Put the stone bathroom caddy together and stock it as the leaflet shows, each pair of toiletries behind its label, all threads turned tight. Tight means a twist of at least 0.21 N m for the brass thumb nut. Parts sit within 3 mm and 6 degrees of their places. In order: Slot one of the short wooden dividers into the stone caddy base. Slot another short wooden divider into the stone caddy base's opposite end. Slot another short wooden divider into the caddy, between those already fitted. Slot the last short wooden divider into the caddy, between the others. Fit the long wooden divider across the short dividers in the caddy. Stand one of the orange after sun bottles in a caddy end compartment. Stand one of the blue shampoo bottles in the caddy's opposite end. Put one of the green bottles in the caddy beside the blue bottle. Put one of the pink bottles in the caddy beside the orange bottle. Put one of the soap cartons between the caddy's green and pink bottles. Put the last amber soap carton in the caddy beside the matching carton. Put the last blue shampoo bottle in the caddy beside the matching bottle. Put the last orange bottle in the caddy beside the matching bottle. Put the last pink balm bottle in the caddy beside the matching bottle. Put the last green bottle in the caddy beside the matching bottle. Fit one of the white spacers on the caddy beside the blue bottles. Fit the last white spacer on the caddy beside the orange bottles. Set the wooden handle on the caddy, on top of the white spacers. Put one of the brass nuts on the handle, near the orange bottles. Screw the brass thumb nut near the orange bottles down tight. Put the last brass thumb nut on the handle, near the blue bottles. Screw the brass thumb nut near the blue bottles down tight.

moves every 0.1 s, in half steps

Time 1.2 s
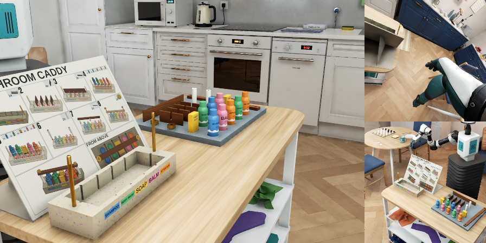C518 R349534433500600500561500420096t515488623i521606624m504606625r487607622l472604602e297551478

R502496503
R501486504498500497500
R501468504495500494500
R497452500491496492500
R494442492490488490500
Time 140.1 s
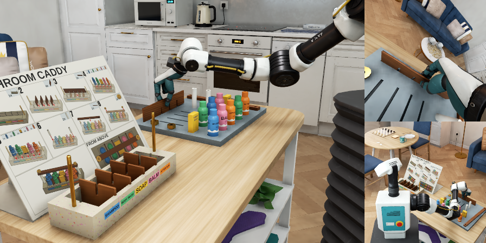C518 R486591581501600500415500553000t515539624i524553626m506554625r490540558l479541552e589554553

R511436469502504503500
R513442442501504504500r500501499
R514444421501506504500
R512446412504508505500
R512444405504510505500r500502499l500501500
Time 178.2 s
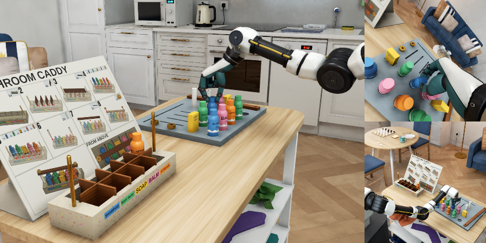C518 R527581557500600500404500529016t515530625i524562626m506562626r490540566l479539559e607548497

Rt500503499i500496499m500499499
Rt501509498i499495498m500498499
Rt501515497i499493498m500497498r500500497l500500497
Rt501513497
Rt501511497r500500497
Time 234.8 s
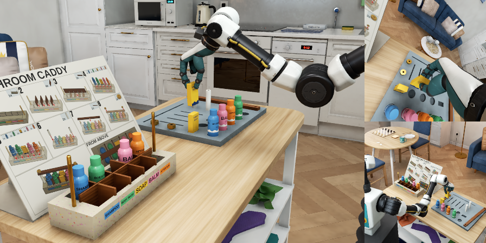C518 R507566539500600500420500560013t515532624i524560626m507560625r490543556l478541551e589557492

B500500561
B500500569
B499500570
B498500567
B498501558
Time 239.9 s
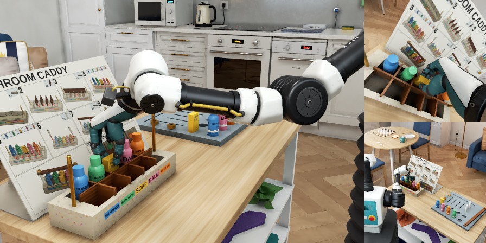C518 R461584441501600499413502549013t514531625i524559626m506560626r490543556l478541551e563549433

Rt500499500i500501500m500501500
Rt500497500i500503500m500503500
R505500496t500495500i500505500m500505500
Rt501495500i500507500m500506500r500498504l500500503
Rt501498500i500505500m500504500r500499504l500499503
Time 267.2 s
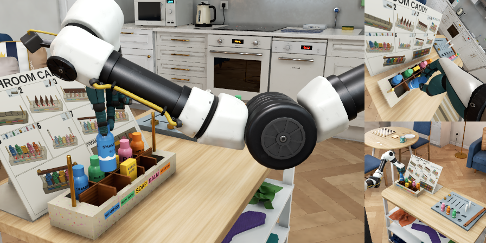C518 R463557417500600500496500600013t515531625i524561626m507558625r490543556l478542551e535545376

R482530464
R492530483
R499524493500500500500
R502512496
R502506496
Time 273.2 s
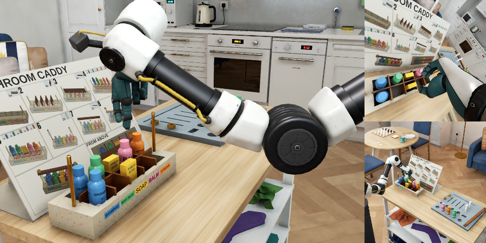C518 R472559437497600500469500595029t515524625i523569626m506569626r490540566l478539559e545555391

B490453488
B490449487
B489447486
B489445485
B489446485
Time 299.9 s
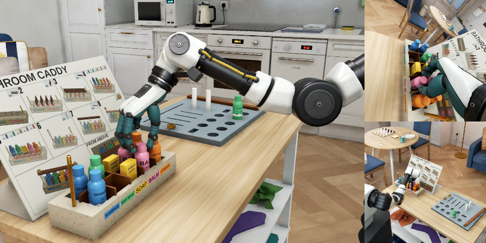C518 R477579447497600498415496448029t515525625i524569625m506569625r490541564l478540558e571553440

R504492499r500499501
R506480501r500499501
R514468512l501499501
R531462529500502500500r500500501
R548458549t500498500i500502500m500502500
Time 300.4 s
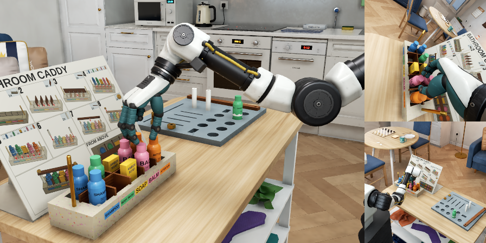C518 R480573450497600498414496448029t515525625i524569625m506569625r490540566l479539560e571554442

R560456565502504499500
R566454575i500501500
R571460582500504497500
R572472586
R574488589499504498500
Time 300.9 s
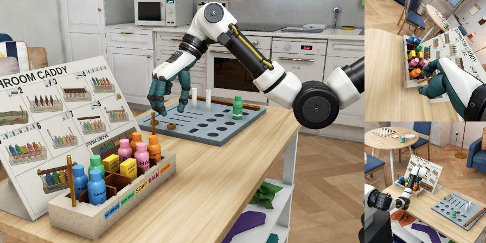C518 R496563469497600499413497451033t515523625i524570625m506571625r490540566l479539560e577560456

R574502592499504498500
R574508595500506497500
R569508596502506499500
R568506597502506499500
R565506596499506498500
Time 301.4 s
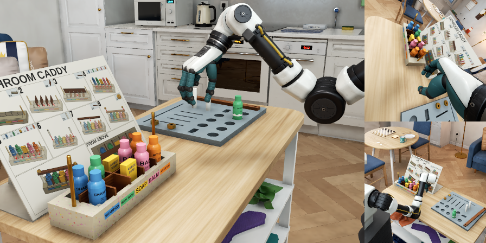C518 R513564491498600499411498455033t515523625i524570625m506571625r490540566l479539560e595563482

R565506599499506498500
R563508598500506500500
R562508599502506499500
R559508601502506499500
R557506603
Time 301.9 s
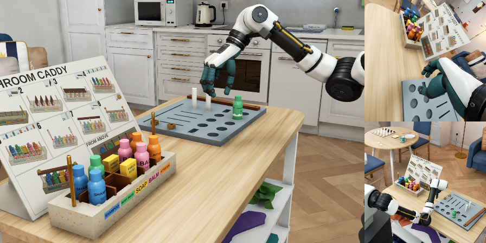C518 R530566519499600500408499460033t515523625i524570625m506571625r490540566l479539560e617554505

R555506604500506500500
R554506605500506500500
R552506606
R548508604502504499500
R543510598502504499500
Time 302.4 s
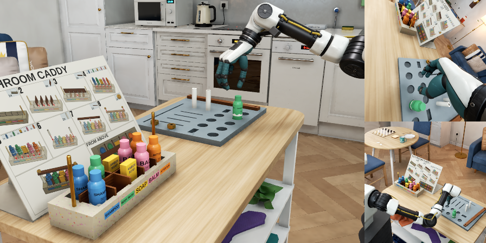C518 R543567546500600499407499463033t515523625i524570625m506571625r490540566l479539560e629541516

R538514587502504499500
R530520565
R521530540
R511532517
R504524505
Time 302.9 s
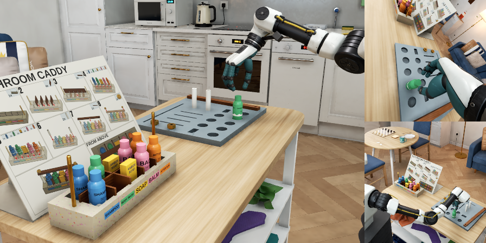C518 R549573562500600500406500465033t515523625i524570625m506571625r490540566l479539560e625539516

R502512499
R503506498
hold
hold
R500500497
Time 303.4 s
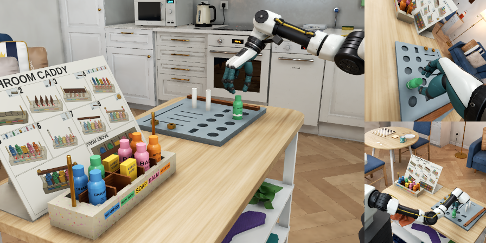C518 R549575562500600500406500465033t515523625i524570625m506571625r490540566l479539560e625540516

hold
hold
R502514496
R505528496
R505536496
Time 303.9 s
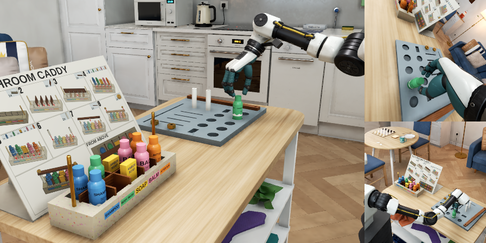C518 R549578562500600500406500465033t515523625i524570625m506571625r490540566l479539560e625540516

R502530496
R502518496
hold
R502500499
Rt500506500i500495500m500495500
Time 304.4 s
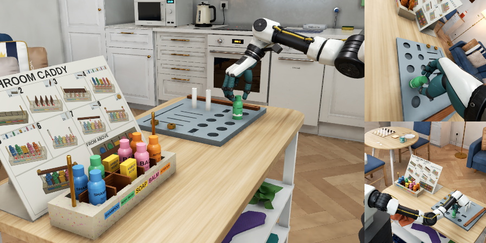C518 R549582562500600500406500465033t515523625i524570625m506571625r490540566l479539560e625542515

hold
R502500496t500506500i500495500m500495500
Rt500505500i500495500m500494500
Rt500504500i500495500m500495500
Rt500504500i500495500m500494500
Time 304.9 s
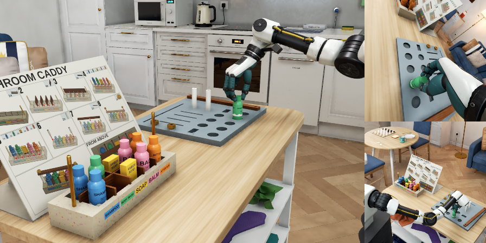C518 R549582562500600500406500465017t515530625i524563626m506562626r490540566l479539560e625542515

Rt500500499i500499500m500494500
Rt500502499i500498499m500499499
Rt500508498i499496499m500498498r500500499l500500499
Rt501513497i499494499m500497498r500500497l500500497
Rl501500497
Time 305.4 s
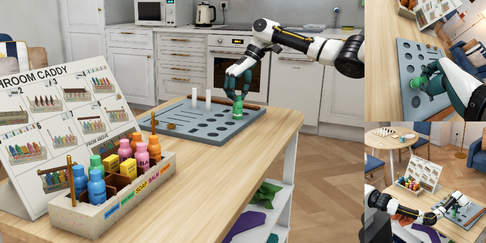C518 R549582562500600500406500465015t515531624i524562626m506561625r490540564l479539558e625542515

Ri499494498r500500497
Rm499495498r500500497l501501497
hold
Rr500500497
Rr500500497l500500498
R503492498
R503478498r500501497l500500498
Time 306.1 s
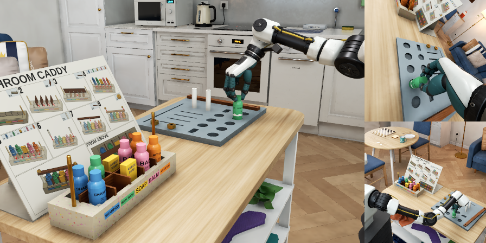C518 R549581562500600500406500465014t515531624i524561626m506560625r491540559l479540553e625542515

R499460496
R496444488
R482444471500502500500t502511497r499501499l500501499
R467460447500504500500
R449486425t502512497i499494498r499501499
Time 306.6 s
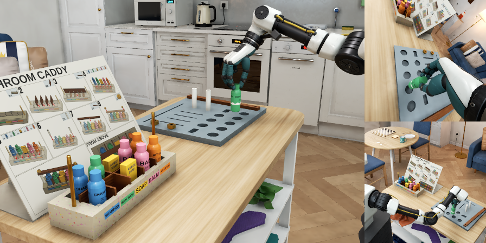C518 R546570557500600500406500466014t515531624i524561626m506560625r490541557l479541552e625540516

R438504411500504500500t502513496i498493498m500495498r500501499l500501499
R436514408500504500500t502514496
R442516416500504500500r500501499
R453512430498504501500t502513496i499492497
R464508447
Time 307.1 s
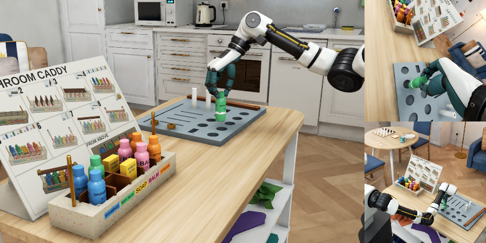C518 R531572537500600500405500469014t515532624i524562626m506560625r490543556l478542551e618551508

R477506464
R491504482
hold
hold
B500500501
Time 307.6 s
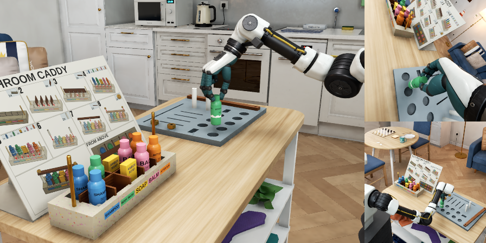C518 R528573532500600499405500470014t515532624i524562625m506560625r490543556l478542551e615553505

R500500497 B500500510
B500500527
B500500545
B500500558
B500500562
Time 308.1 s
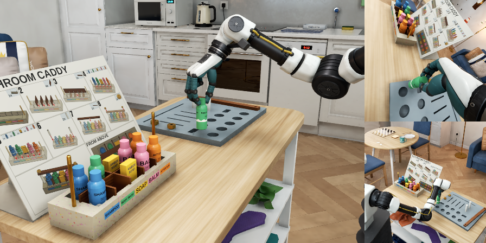C518 R513573520500600499409500459014t515532624i524562625m506560625r490543556l478542551e603554502

B500500558
B499500545
B498501527
hold
hold
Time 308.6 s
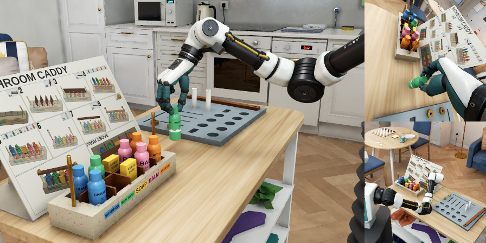C518 R496574503500600499415500447014t515532624i524562625m506560625r490543556l478542551e589554498

hold
hold
hold
hold
hold
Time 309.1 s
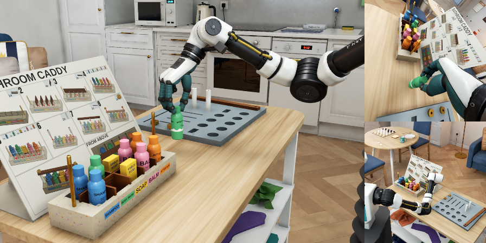C518 R497573502500600499415500447014t515532624i524562625m506560625r490543556l478542551e590554497

R503492485
R504482469
R502472450
R499462437500502500500
R496454420500504500500
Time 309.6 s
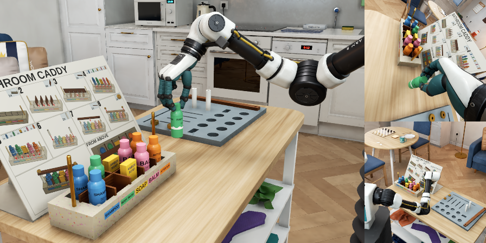C518 R497568494500600499415500448014t515532624i524562625m506560625r490543556l478542551e588556494

R492444408
R487440401500504500500
R481440398500504500500
R476450394502504499500
R471462391502504499500
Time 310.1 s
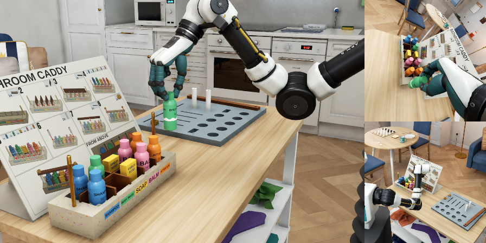C518 R493554470500600499413499451014t515532624i524562625m506560625r490543556l478542551e572559473

R464480389502506499500
R457494389500506500500
R450500390500504500500
R445502396501504502500
R440510400503504500500
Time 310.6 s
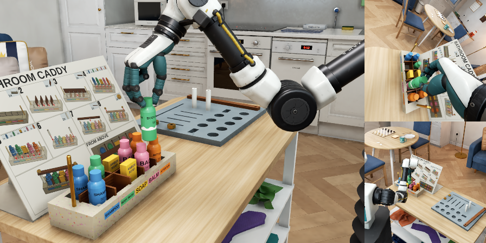C518 R481552443500600499411500455014t515532624i524562625m506560625r490543556l478542551e560555441

R438522407503506500500
R442532419
R451536437
R466540460500502503500
R482538476
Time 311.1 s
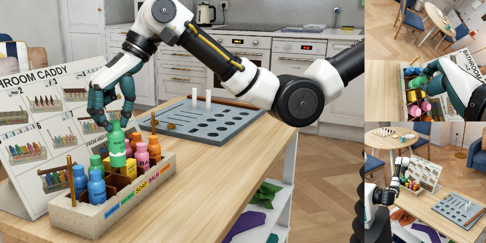C518 R467559425501600500410501457014t515532624i524562625m506560625r490543556l478542551e558548426

R493530491
R499520496
hold
R504506499
hold
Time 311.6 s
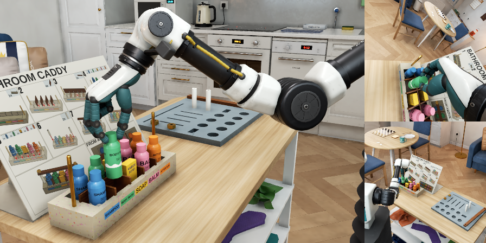C518 R466563424500600500409500458014t515532624i524562625m506560625r490543556l478542551e559550426

hold
hold
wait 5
R502510499500504503500
R503520500500506503500
R504538499
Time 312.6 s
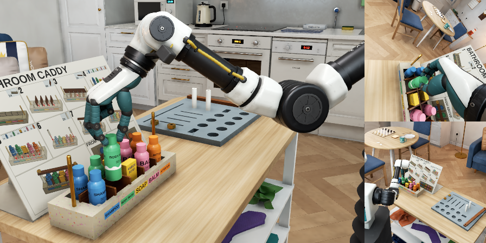C518 R466566424499600500408499460014t515532624i524562625m506560625r490543556l478542551e560551426

R503546498
R503554498
R503550498t501512496m500494497
R503540498
R503528498t501509497i499494498m500496498
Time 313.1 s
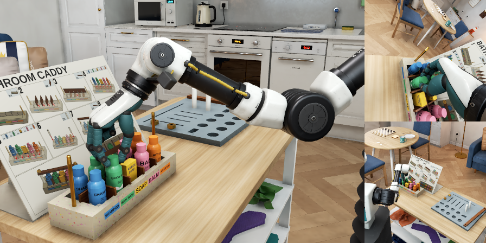C518 R466577424499600500408499460014t515532624i524561625m506560625r490543556l478542551e563556426

R503514498t500504500i500498500m500499500
R503506498t500499500i500502500m500502500
Rt500497500i500504500m500504500
Rt500495500i500505500m500505500
Rt501494500i500506500m500508500r500500503l500499504
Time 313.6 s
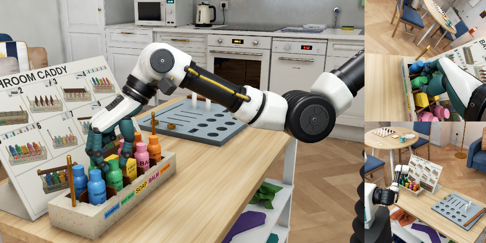C518 R466579424499600500408499460019t514529624i524564625m506563625r490543556l478542551e563556426

Rt501496500i500504500m500505500r500499503l500499503
Rr500498507l501498506
Rr500499503l500500503
Rl500500503
Rr500500502l500500502
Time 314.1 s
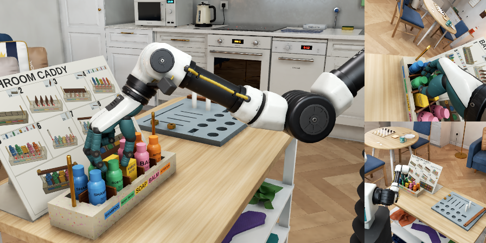C518 R466579424499600500408499460029t515525624i524569625m506569625r490541561l478540557e563556426

hold
hold
Rr500500502l501500501
Rr500500502
R504502495
Rr500500501l500499501
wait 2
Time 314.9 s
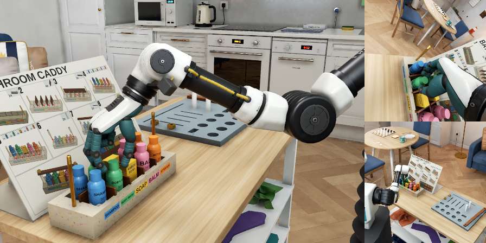C518 R466579424499600500408499460029t515525624i524569625m506569625r490541565l479539560e563556426

R503486500
R502472509501502502500
R499462531501508502500
R497464555500512500500
R497468581500518500500
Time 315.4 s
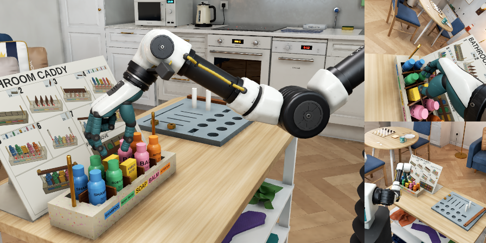C518 R465572432499600500406499466029t515525624i524569625m506569625r490541565l479539560e562555429

R498474598500524500500
R505480610500532500500
R508480615500536500500
R514478616500538500500
R519480612500540500500
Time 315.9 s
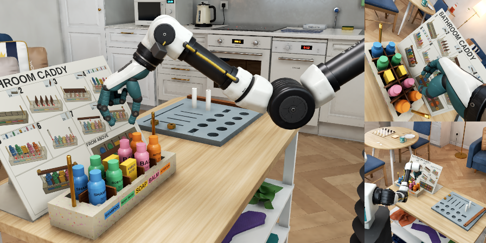C518 R466566461499600500400499494029t515525624i524569625m506569625r490541565l479539560e561555445

R528488610502540499500
R534500608502540499500
R538516607502540499500
R543534604500538500500
R546542598500534500500
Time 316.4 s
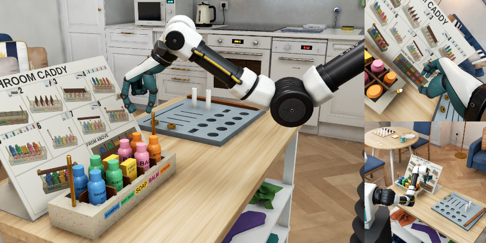C518 R475569488499600500404499528029t515525624i524569625m506569625r490541565l479539560e566559460

R549544596500532500500
R550540588502528499500
R548534574502522499500
R541528556500516500500
R532520541500510500500
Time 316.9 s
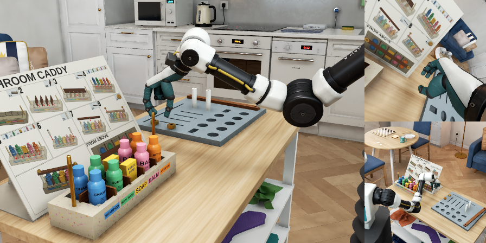C518 R485578507500600500411500546029t515525624i524569625m506569625r490541565l479539560e578563475

R519512521
R509504505
hold
hold
hold
B500497498
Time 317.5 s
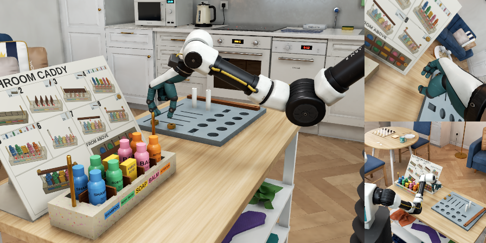C518 R487579510500600500412500548029t515525624i524569625m506569625r490541565l479539560e581564478

B502487493
B504474486
B505461480
R506498501 B506452475
R508490491501500502500 B508449474
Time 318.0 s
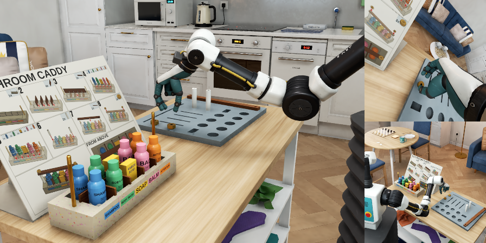C518 R492580533500600500415500553029t515525624i524569625m506569625r490541565l479539560e585564495

R506490485 B508451474
B507458478
B505469484
B503483491
hold
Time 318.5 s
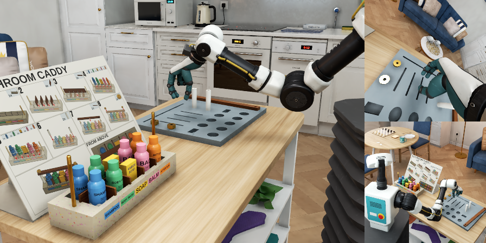C518 R500580561499600500419500559029t515525624i524569625m506569625r490541565l479539560e590565515

R501496489
hold
hold
hold
hold
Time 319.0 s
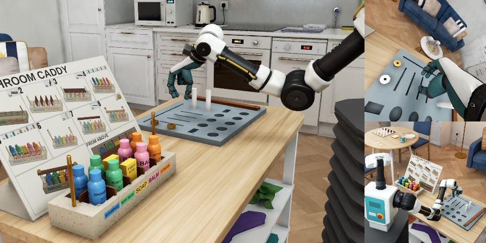C518 R500579560499600500419499559029t515525624i524569625m506569625r490541565l479539560e590565516

hold
hold
hold
hold
R509494508500502500500
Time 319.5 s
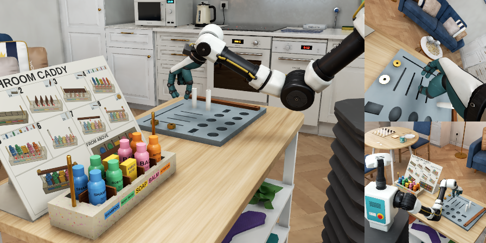C518 R500579560499600500419499559029t515525624i524569625m506569625r490541565l479539560e590565516

R514490522500506500500
R521482540500512500500
R523478553500516500500
R530470568500524500500
R533466578500530500500
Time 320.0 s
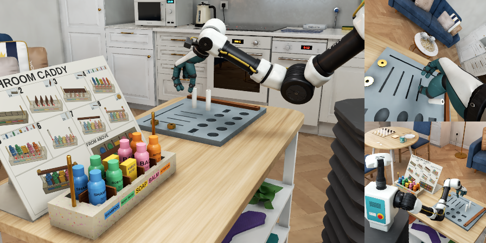C518 R505575572499600500426500568029t515525624i524569625m506569625r490541565l479539560e592561523

R538466585502532499500
R539470586502532499500
R536490576500528500500
R529508561500520500500
R521526537502512499500
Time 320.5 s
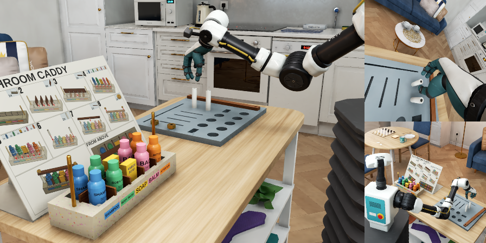C518 R513571592500600499445501584029t515525624i524569625m506569625r490541565l479539560e593553531

R514528517
R507522502
R506514498501502502500
R505506496
hold
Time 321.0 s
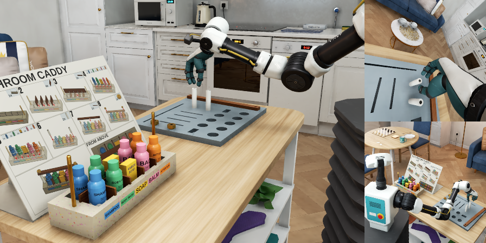C518 R514576595500600500448500585029t515525624i524569625m506569625r490541565l479539560e595554532

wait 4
R504498499
hold
hold
hold
R503512498
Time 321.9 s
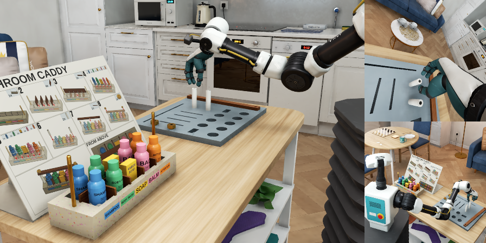C518 R514576595500600500448500585029t515525624i524569625m506569625r490541565l479539560e594554531

R504528499
R504548499
R506556498
R506550495
R506534495500500500500
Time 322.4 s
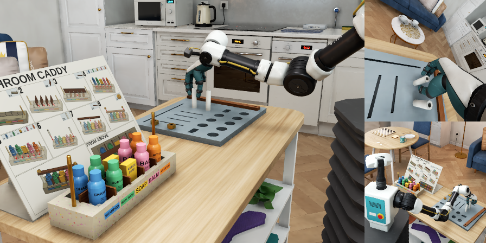C518 R513588596500600500448500585029t515524624i524569625m506569625r490541565l479539560e596557529

R505516496
hold
hold
Rt500505500i500495500m500495500
hold
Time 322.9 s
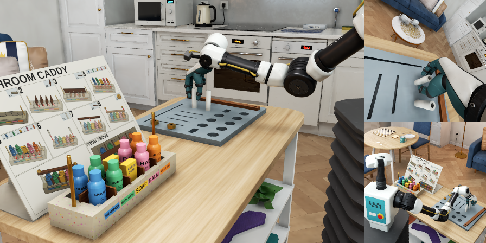C518 R513589596500600500447500585025t515527624i524567625m506566625r490541565l479539560e596558529

Rt500505500i499495500
Rt500504500i499495500m500495500
Rt500504500i500495500
Rt500504500i500495500m500495500
Rt500504500i500495500m500495500
